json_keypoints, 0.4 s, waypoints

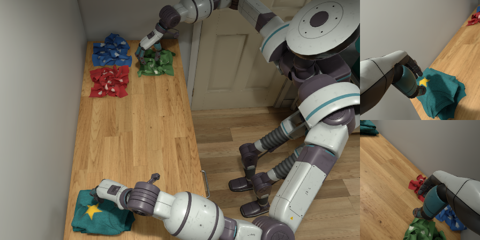R 659 -481 986, 0 0 -100, 99 17 0, 50, tips 22 23 153, 30 93 155, 6 93 155. L 911 270 990, 17 -9 -98, -81 55 -19, 35, tips 21 -30 154, 30 -86 155, 6 -86 155. Base. Camera 801 720 2019, -17 -59 -79, -98 20 5
{"right": {"points": [659.0, -480.3, 1105.8, 624.4, -486.6, 985.9, 692.8, -474.7, 985.7], "thumb": [21.6, 23.0, 153.5], "index": [29.6, 92.9, 154.7], "middle": [5.8, 93.0, 154.6]}, "left": {"points": [890.7, 280.9, 1107.5, 888.7, 285.6, 984.5, 933.6, 255.1, 995.0], "thumb": [21.0, -30.3, 153.7], "index": [29.8, -86.0, 154.7], "middle": [6.1, -86.1, 154.5]}, "base": [0.0, 0.0, 0.000]}

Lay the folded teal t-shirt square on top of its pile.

{"right": {"points": [659.1, -480.2, 1105.6, 624.4, -486.7, 985.7, 692.9, -474.8, 985.4], "thumb": [21.7, 22.7, 153.5], "index": [29.6, 92.7, 154.7], "middle": [5.9, 93.0, 154.6]}, "left": {"points": [784.2, 239.3, 1033.9, 823.9, 230.8, 917.7, 869.1, 218.3, 947.2], "thumb": [21.2, -30.2, 153.6]}, "base": [0.1, -0.1, 0.000]}
